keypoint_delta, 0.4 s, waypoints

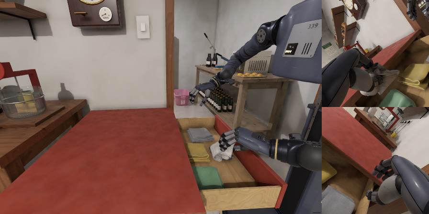R 203 278 804, -34 94 -5, -93 -34 -15, 39, tips 15 20 124, 21 74 125, 4 74 125, -13 75 122, -27 77 109. L 229 326 454, -53 72 44, 55 69 -46, 6, tips 17 -35 125, 20 -57 127, 4 -56 126, -13 -49 121, -28 -50 110. Base. Camera 1161, -1 35 94, 100 3 0

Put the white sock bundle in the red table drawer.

R500500500504502501496498500t500499500i500500500m500500500r500500500l500500500 L504505510551500538568510541t500476491i500516494m500507497r501502499l500499500 B500500500
